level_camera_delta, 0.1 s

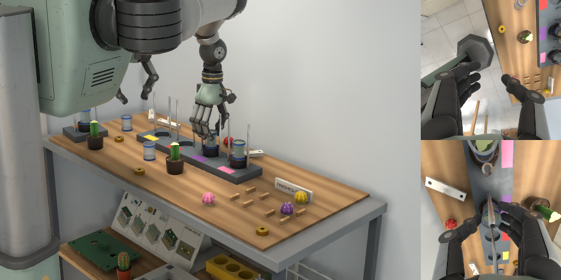R 6 639 1712, -2 100 -6, -73 -6 -68, 32, tips 0 -25 145, 23 21 146, 0 25 147, -23 21 146. L -189 469 1522, -3 100 -1, 93 3 35, 38, tips 0 29 145, 23 -27 146, 0 -27 146, -23 -27 146. Base. Camera 1578, 0 36 93, 100 -1 0

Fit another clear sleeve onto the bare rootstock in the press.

R500500500500500500503t500498500i500502500m500502500r500502500 L500500500500500500501t500500500i500500500m500500500r500500500 B500500500
